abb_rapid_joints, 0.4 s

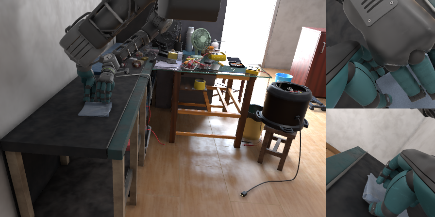R joints 7 52 -55 97 123 -43 -107, 293 -114 656, -1 48 -88, -3 88 48, 39, tips 15 20 124, 21 74 125, 4 74 125, -13 73 121. L joints 46 -2 -87 69 49 -71 -15, 373 -119 655, -1 47 -88, -3 88 47, 39, tips 15 -20 124, 21 -74 125, 4 -73 125, -13 -73 121. Torso joints 313. Base. Camera 57 886 1097, -1 -91 -42, -100 -2 6
T_ROB_R: MoveAbsJ [7.2,51.6,-55.0,97.0,123.3,-43.0,-107.2], vmax, fine, tool0;
T_ROB_R: g_MoveTo 38.6;
T_ROB_R: Set_thumb [15.3,20.0,124.4];
T_ROB_R: Set_index [21.2,73.7,125.2];
T_ROB_R: Set_middle [3.9,73.6,125.1];
T_ROB_R: Set_ring [-12.6,72.9,121.2];
T_ROB_L: MoveAbsJ [45.9,-2.3,-86.8,68.9,49.0,-70.6,-14.7], vmax, fine, tool0;
T_ROB_L: g_MoveTo 38.6;
T_ROB_L: Set_thumb [15.1,-19.9,124.5];
T_ROB_L: Set_index [21.1,-73.8,125.2];
T_ROB_L: Set_middle [4.3,-73.1,125.1];
T_ROB_L: Set_ring [-12.6,-72.6,121.3];
Set_torso [312.7];
Set_base [0.0,0.0,0.0];

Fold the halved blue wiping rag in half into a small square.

T_ROB_R: MoveAbsJ [7.1,54.7,-54.4,99.6,124.3,-43.1,-106.5], vmax, fine, tool0;
T_ROB_R: g_MoveTo 37.8;
T_ROB_R: Set_thumb [15.3,20.2,124.3];
T_ROB_R: Set_index [21.4,73.2,125.5];
T_ROB_R: Set_middle [3.9,73.9,125.4];
T_ROB_R: Set_ring [-12.6,73.6,121.2];
T_ROB_L: MoveAbsJ [47.0,-3.9,-86.5,68.7,49.6,-71.9,-14.0], vmax, fine, tool0;
T_ROB_L: g_MoveTo 37.4;
T_ROB_L: Set_thumb [15.1,-20.7,124.6];
T_ROB_L: Set_index [21.2,-73.8,125.2];
T_ROB_L: Set_middle [4.4,-73.0,125.2];
T_ROB_L: Set_ring [-12.6,-73.2,121.3];
